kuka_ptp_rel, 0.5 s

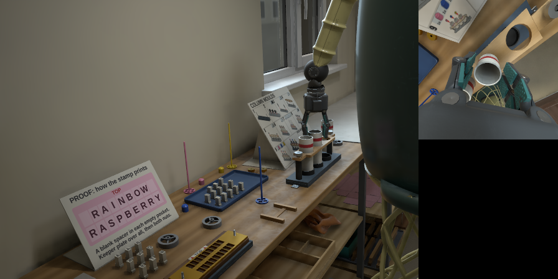R joints 127 27 1 111 129 20 -110, 652 -388 151, 2 2 -100, -69 -72 -2, 59. Torso joints 802. Camera -252 756 558, 78 -56 -27, -60 -79 -8

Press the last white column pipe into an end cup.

PTP_REL {A1 2.96, A2 2.22, A3 0.40, A4 0.09, A5 -0.21, A6 3.53, A7 -2.01}
GRIP(59.3)
SET_torso({t1 1.2})
